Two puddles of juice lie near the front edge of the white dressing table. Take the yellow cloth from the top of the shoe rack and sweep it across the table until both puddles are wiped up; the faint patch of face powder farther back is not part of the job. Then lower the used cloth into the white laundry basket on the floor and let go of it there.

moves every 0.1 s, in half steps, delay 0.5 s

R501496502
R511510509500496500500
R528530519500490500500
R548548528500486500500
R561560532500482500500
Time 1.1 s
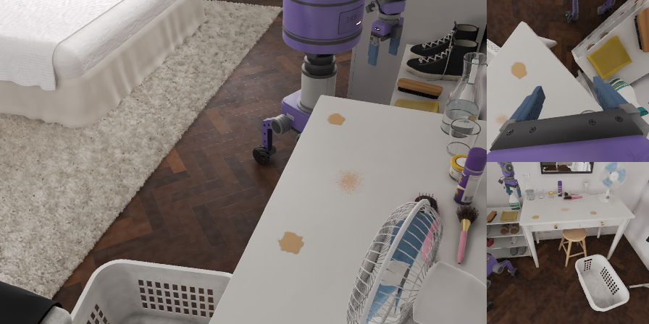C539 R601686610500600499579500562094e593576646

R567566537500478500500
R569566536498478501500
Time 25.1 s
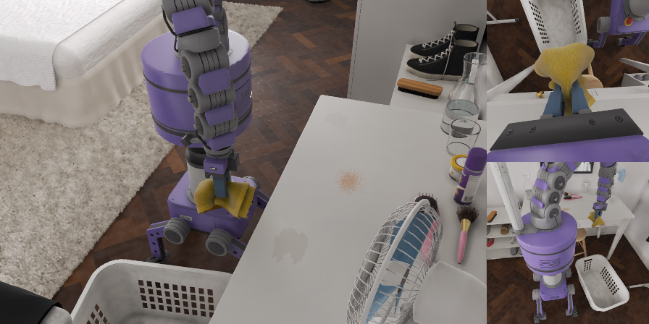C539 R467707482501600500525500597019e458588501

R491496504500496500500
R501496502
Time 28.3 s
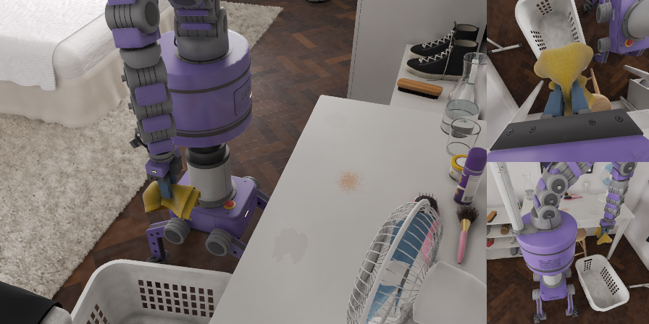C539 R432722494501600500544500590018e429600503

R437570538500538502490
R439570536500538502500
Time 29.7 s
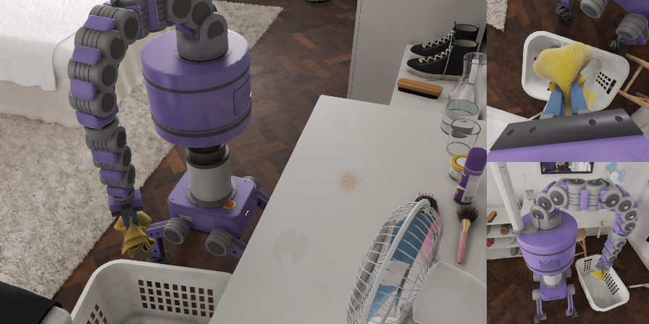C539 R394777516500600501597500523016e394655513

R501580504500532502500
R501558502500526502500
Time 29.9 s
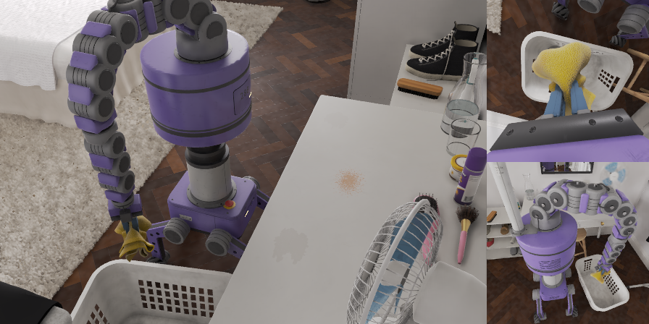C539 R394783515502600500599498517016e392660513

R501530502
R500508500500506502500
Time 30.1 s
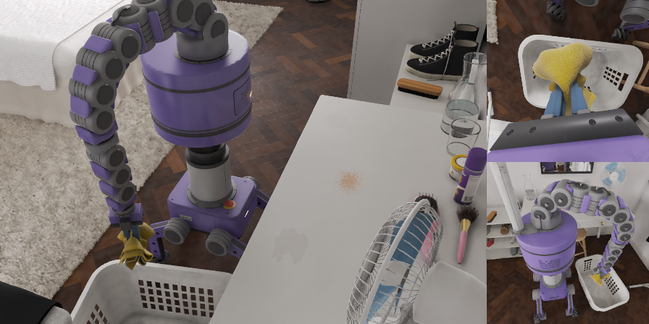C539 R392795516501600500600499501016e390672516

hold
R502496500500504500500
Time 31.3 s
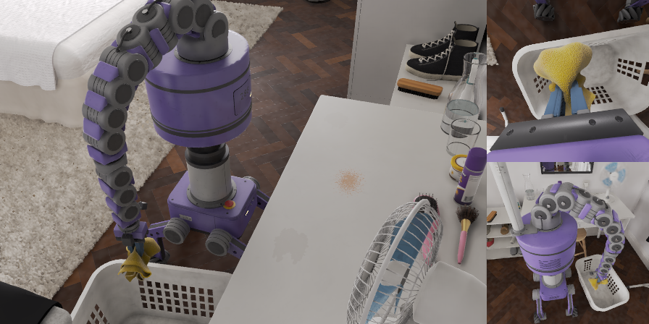C539 R392808517500600500599500483016e393686518

hold
hold
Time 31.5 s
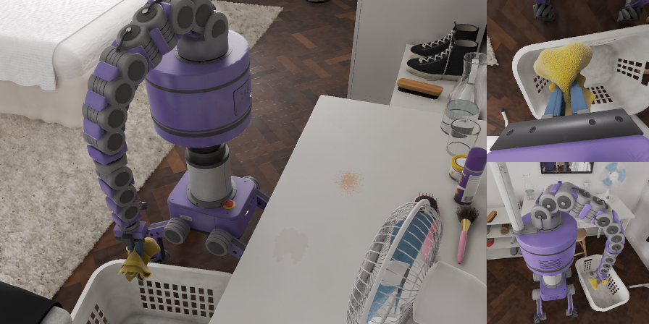C539 R392808517500600500599500483016e393686518

hold
hold
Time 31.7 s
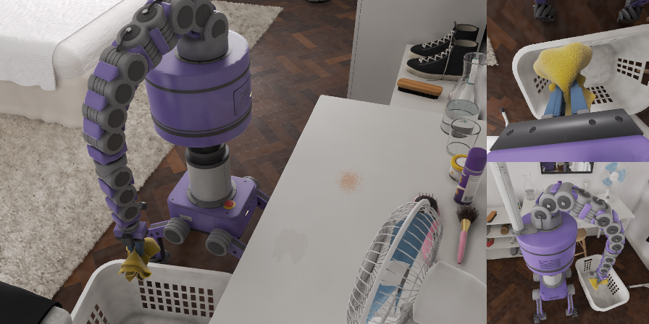C539 R392808517500600500599500483016e393686518

hold
hold
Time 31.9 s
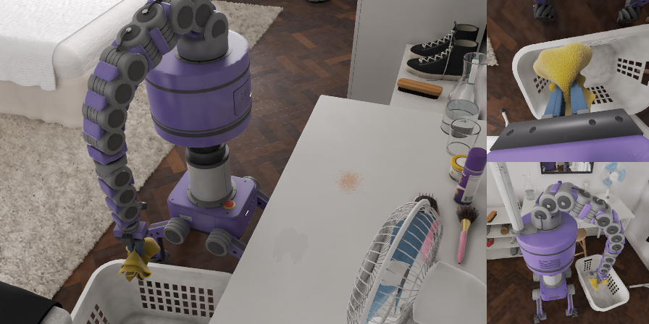C539 R392808517500600500599500483016e393686518

hold
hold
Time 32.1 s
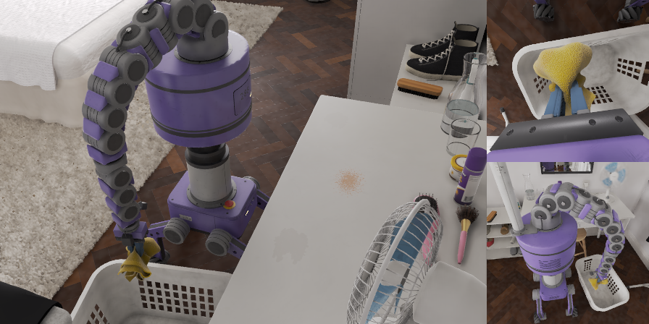C539 R392808517500600500599500483016e393686518

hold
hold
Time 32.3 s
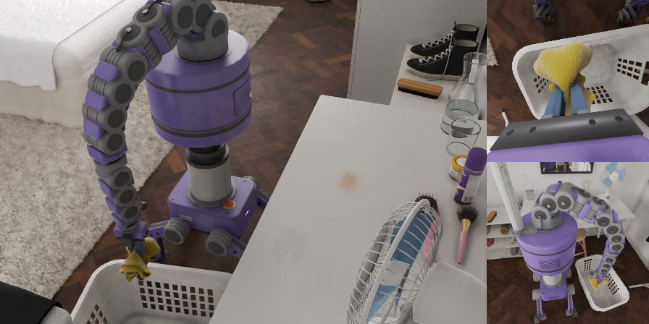C539 R392808517500600500599500483016e393686518

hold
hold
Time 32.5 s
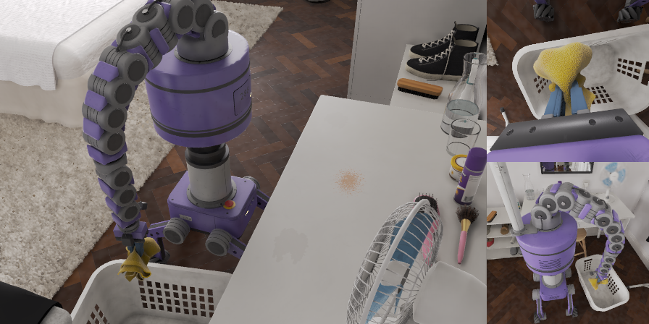C539 R392808517500600500599500483016e393686518

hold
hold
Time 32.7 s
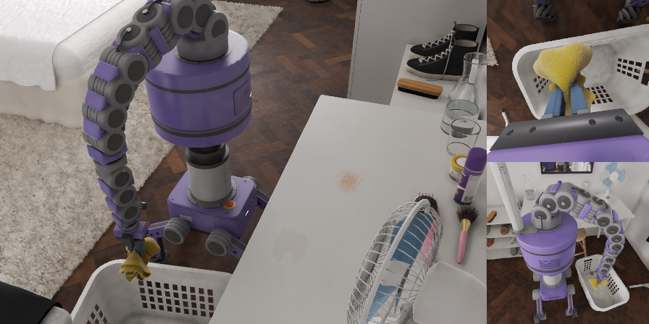C539 R392808517500600500599500483016e393686518

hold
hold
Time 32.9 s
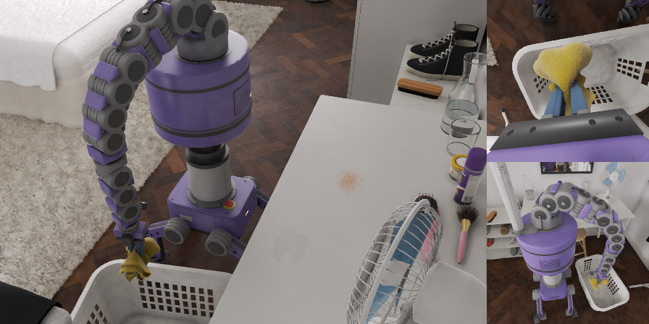C539 R392808517500600500599500483016e393686518

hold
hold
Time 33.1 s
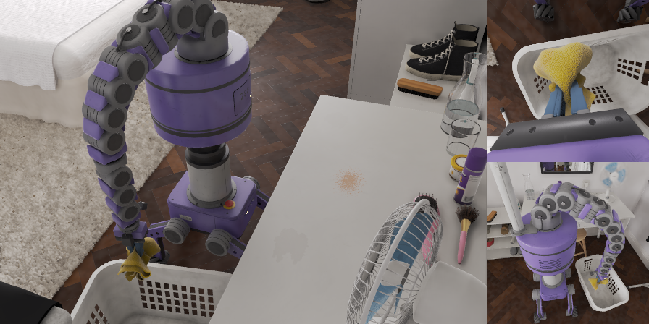C539 R392808517500600500599500483016e393686518

R502498499
R513496483
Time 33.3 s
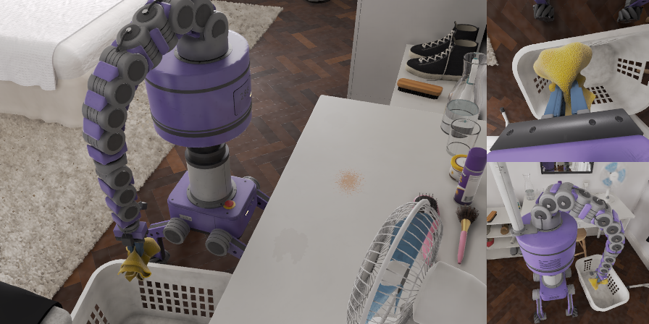C539 R392808517500600500599500483016e393686518

R525494465
R536492449
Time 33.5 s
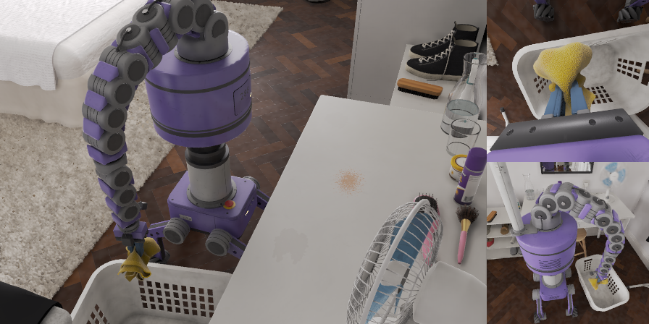C539 R392808517500600500599500483016e393686518

R541490442
R535490451
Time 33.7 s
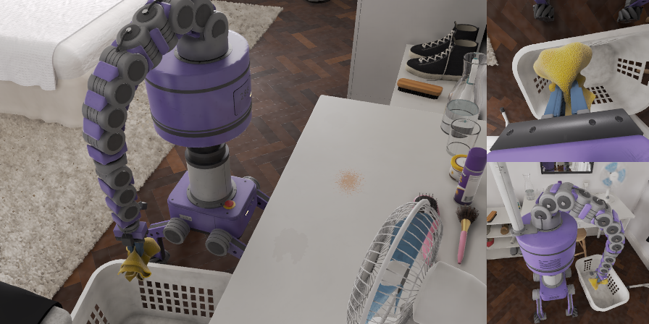C539 R392808517500600500599500483016e393686518

R526494463
R513496481
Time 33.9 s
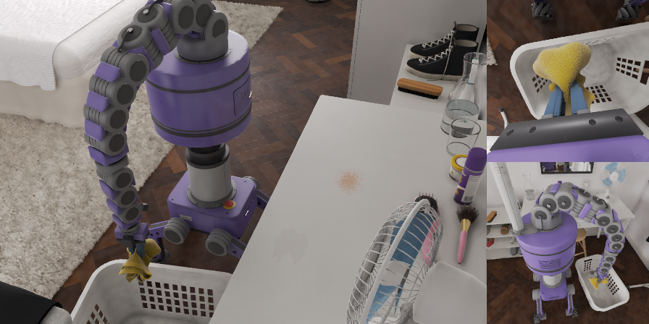C539 R395808513500600500599500483016e397686515

hold
R500496500
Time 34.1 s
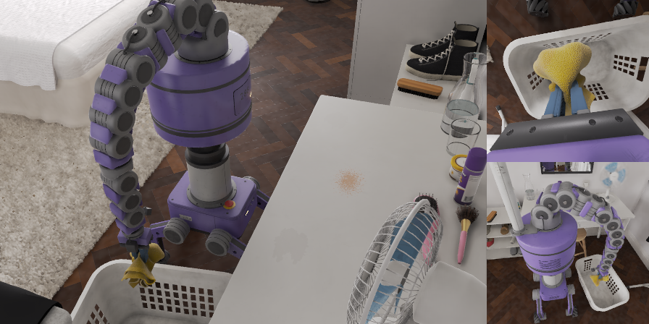C539 R399807506500600500599500483016e402685510

hold
hold
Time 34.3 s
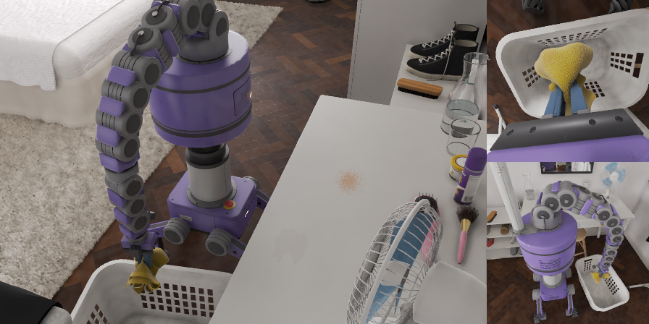C539 R402807502500600500599500483016e406685507

hold
R500502500
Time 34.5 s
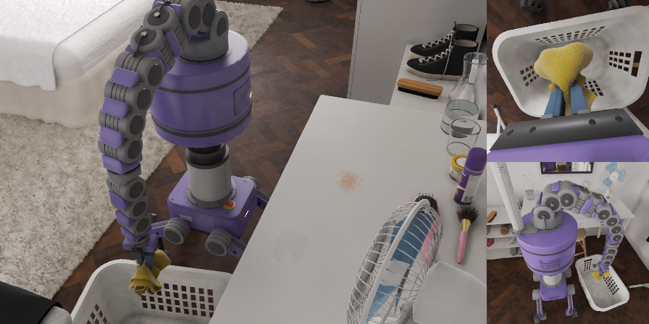C539 R403807501500600500599500483016e407685506

R500516500e502520499
R500530500e502536499
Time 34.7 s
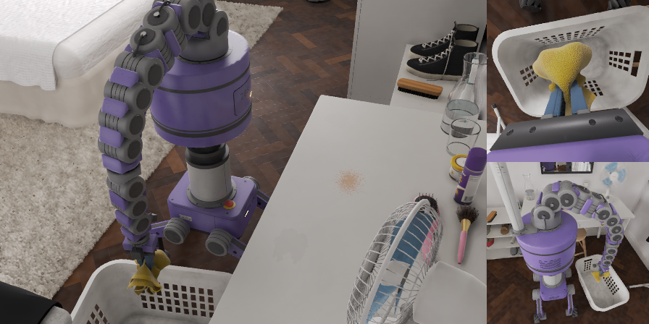C539 R403807501500600500599500483016e407684506

R500542502e502548500
R500544500e501548502
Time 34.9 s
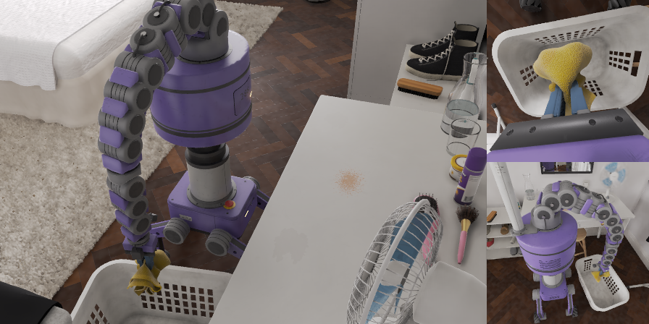C539 R403807501500600500599500483016e407684506

R502544500e502546500
R501540502e502544500
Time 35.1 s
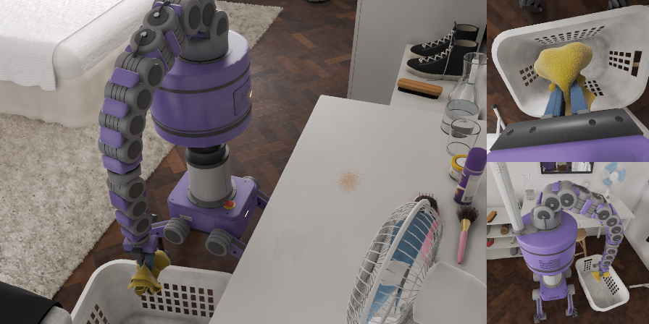C539 R403809501500600500599500483016e407687506

R500540502e500544500
R500540500e500544500
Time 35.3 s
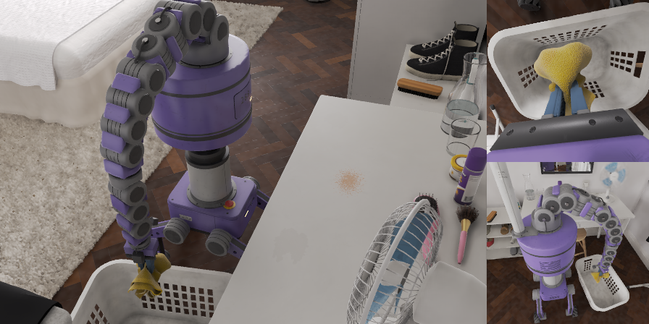C539 R403814501500600500599500483016e407691506

R500540500e502544499
R500532502e501538496
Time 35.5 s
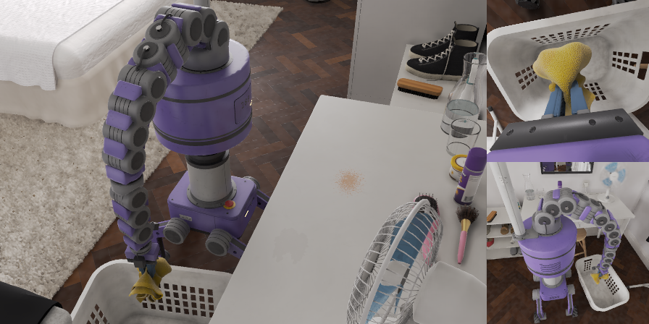C539 R403819501500600500599500483016e407697506

R500518502e499524496
R500504500e499512498
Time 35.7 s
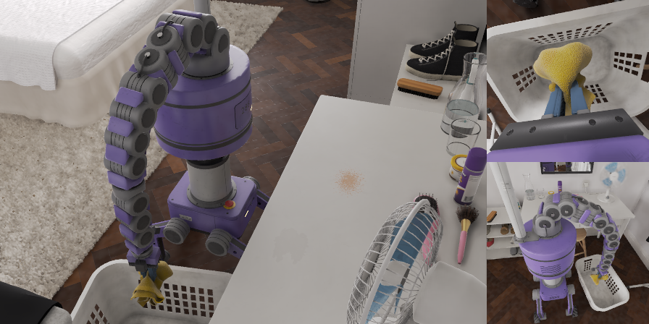C539 R403824501500600500599500483016e407702506

R500498498500504500500
hold
